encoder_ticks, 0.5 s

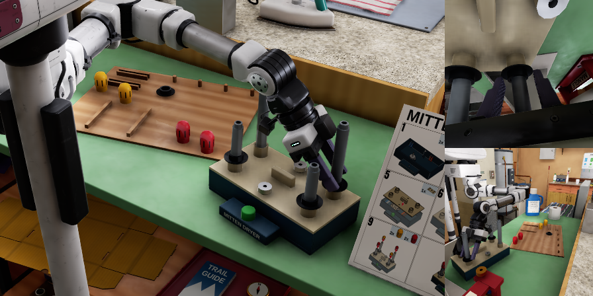R joints -16 91 92 122 104 53 157, 536 -422 102, 2 -60 -80, 100 3 0, 44. Torso joints 612. Base. Camera -363 -627 768, 75 36 -56, 45 -90 2
1863,3084,3099,3438,3229,2647,3839,44,612,0,0,2048

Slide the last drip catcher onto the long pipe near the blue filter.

1819,3153,2999,3463,3100,2708,3825,44,612,0,0,2048
